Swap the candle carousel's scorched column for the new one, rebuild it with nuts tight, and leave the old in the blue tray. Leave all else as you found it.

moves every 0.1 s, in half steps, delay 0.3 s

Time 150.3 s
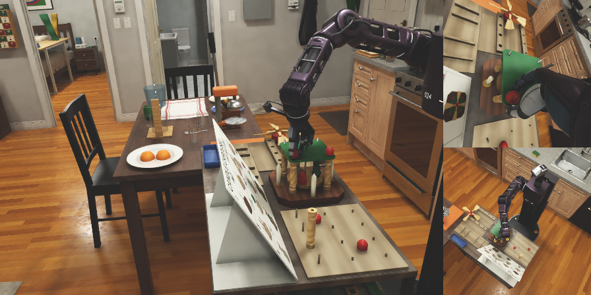C524 R548612490486597478552526581034t513516604i520562606m505562605r492534555l482533550e584528517

hold
Rt500505500i500493500m500495500
hold
Rt500505500i500493500m500495500
Rt500504500i500495500m500495500
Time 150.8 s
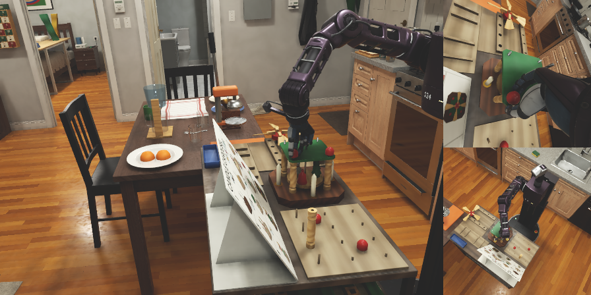C524 R547612491486597478552526581034t513516604i520562606m505562605r492534555l482533550e584528517

Rt500504500i499498499m500495500
Rt500500499i499497499m500499500
Rt500505499i499495499m500498499
Rt501509498i499493499m500496498r500500497l500500498
hold
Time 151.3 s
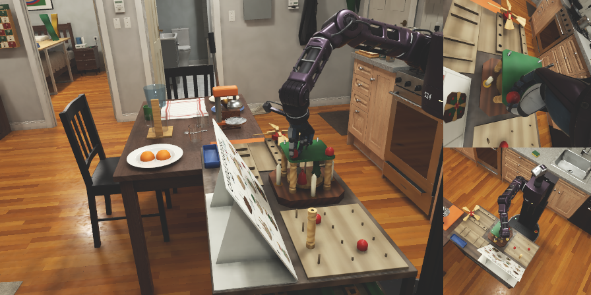C524 R547612491486597478552526581023t513521605i520556606m505556606r492534555l482533550e584528517

Ri499493498
R503498497500494500500r500500498l501500498
R502498499500472500500r500500498e497500510
R499498498500446500500r500500498l501500498e495502524
R499498498500414500500t500509498i499493498m500496498r500500498l500500498
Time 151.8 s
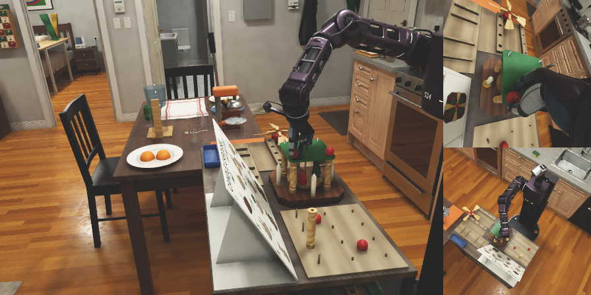C524 R547612491486597478552526581021t512522604i520555606m505556605r492534553l482533548e584528517

R499500498500392500500t499510497r500500498e498488533
R498500496500382500500t499511497i499493498m500495498r500500498l500500498e495494547
R498498496500382500500r500501498l500501499e490508565
R498498494500382500500i499492498l500501499e490516571
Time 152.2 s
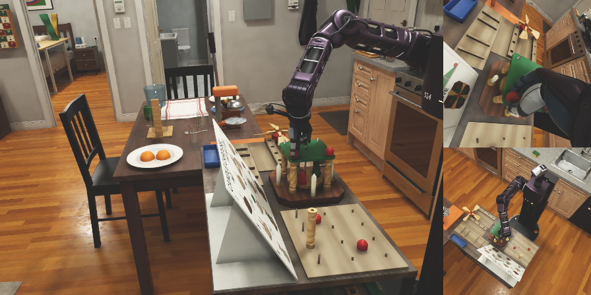C524 R547612491492597476530526592021t514522604i520555606m505555605r492534551l483533546e583528521

R500498494500380500500e491524575
R500498494500380500500
R501500493499382498500i498493498r499501499l500501499
R503498492499382498500e506500552
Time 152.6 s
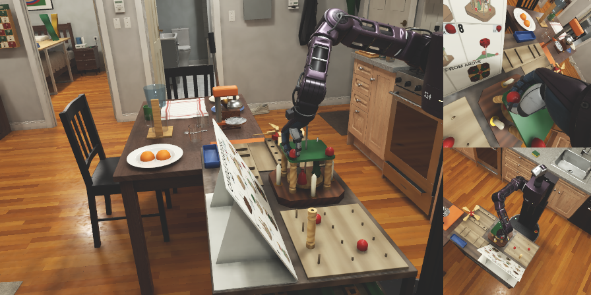C524 R547612491515597479445526579020t513522604i521554606m505555605r492534548l482534544e582528532

R503500492499380498500
R505500491500380500500
R506500493500382500500
R506500493500382500500
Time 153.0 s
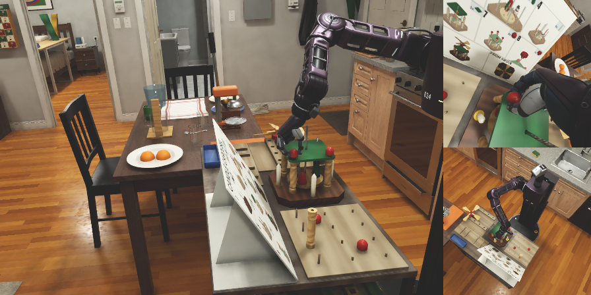C524 R547612491525597495406526522020t512522604i520554606m505555605r492535548l482534543e581531544

R507498495502380499500
R507498495502382499500
R506500498502380499500e494548502
R506500498500380500500t502511498r500501499
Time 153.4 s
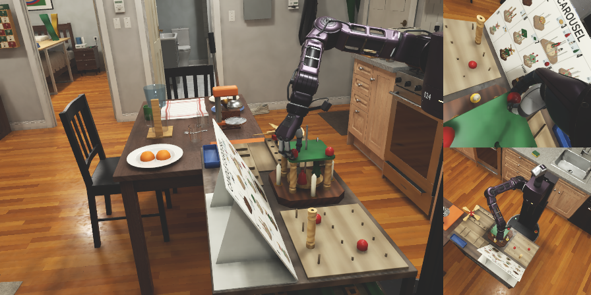C524 R547612490519597517427526437020t512522604i520553605m505555605r491535547l482535543e582535553

R506500498500380500500
R506500498502378499500e490530459
R504500500502380499500e489510446
R504500500502378499500
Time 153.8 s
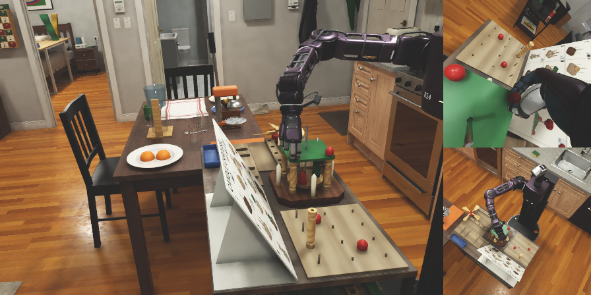C524 R547612490501597526497526403019t512522604i520553605m505555605r491536547l482535543e581545554

R504500500503380501500
R504500500503378501500
R503498501503386501500e503418412
R502496499503402501500t498512496i500495499e509424421
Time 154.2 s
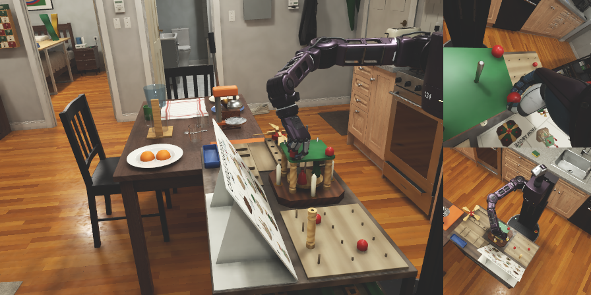C524 R547612490482597517570525433019t514522605i520553605m505554605r491536547l482535543e579550545

R500496500503422501500e510452440
R500494500503440501500e509470458
R502492499503454501500
R502488499503466503500e507478480
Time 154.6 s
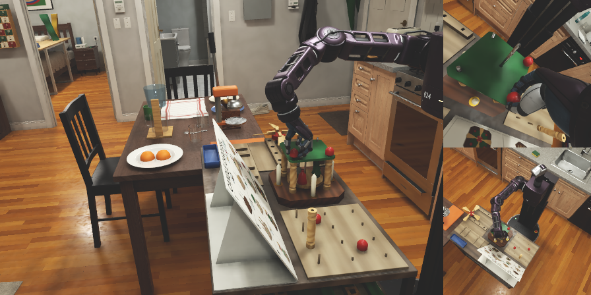C524 R548612490475597498597525501019t515522605i520553605m505554604r491536547l482535543e579539530

R502484499503474503500e508476482
R502480499503478503500e508474484
R502480499503480501500t499509498m499494498e508478488
R500480500503486501500e509478490
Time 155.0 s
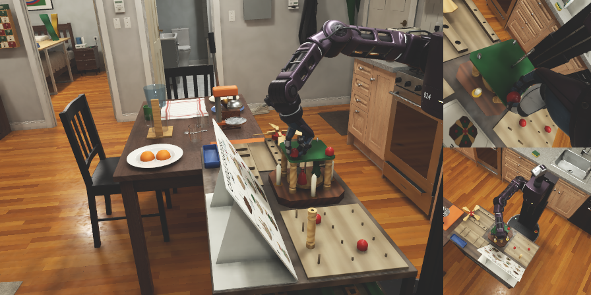C524 R547611490477597490591525534018t513523604i521554606m506555605r491536547l482535543e581535525

R501482502e508482493
R503486501500498500500t502510497
hold
R502498499
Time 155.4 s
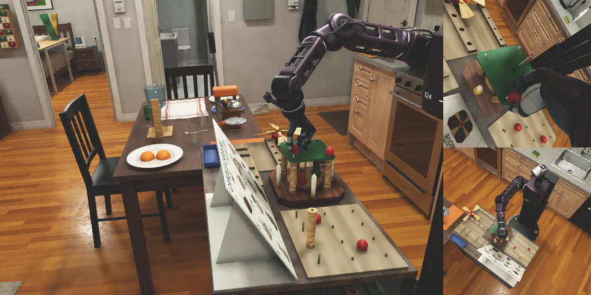C524 R548608490478597487585526546018t511524604i521553606m505555605r491536547l482535543e582530522

hold
hold
hold
hold
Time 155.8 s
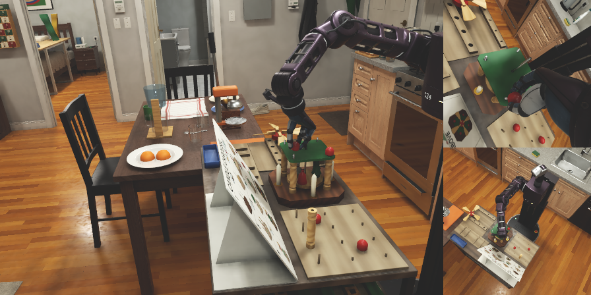C524 R548606490478597487584526547018t512524604i521553606m505555605r491536547l482535543e583529522

hold
R500498500
hold
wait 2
R495492493500524506500t502509498i498495498
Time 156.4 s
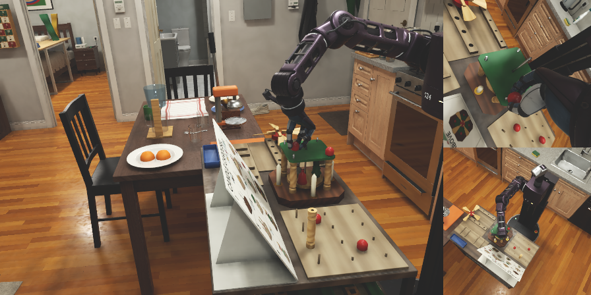C524 R547606491478597487584526547018t512524604i521553606m505555605r491536547l482535543e583529522

R488486487500550511500e494510517
R481482484499580518500e490516534
R476480479498602522500e490520539
R488482464498614520500e494512528
R510486446498614516500e497504514
